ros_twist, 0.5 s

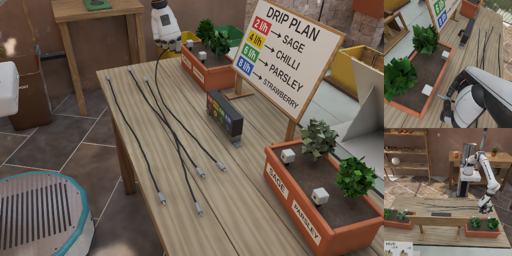R 826 99 128, 24 47 -85, -5 -87 -49, 1, tips 25 50 154, 26 80 157, 9 64 89, -14 61 79, -31 60 72. Base. Camera 381 -1177 683, 31 74 -59, 92 -38 0

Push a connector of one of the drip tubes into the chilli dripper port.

twist: {linear: {x: 0.035, y: -0.003, z: 0.000}, angular: {x: 0.00, y: 0.03, z: -0.05}}
gripper: {position: 0.000}
thumb: {thumb_x: 0.001, thumb_y: -0.001, thumb_z: 0.000}
index: {index_x: 0.001, index_y: -0.001, index_z: 0.000}
middle: {middle_x: 0.000, middle_y: 0.000, middle_z: 0.000}
ring: {ring_x: 0.000, ring_y: 0.000, ring_z: 0.000}
little: {little_x: 0.000, little_y: 0.000, little_z: 0.000}
cmd_vel: {linear: {x: 0.000, y: 0.000}, angular: {z: 0.000}}
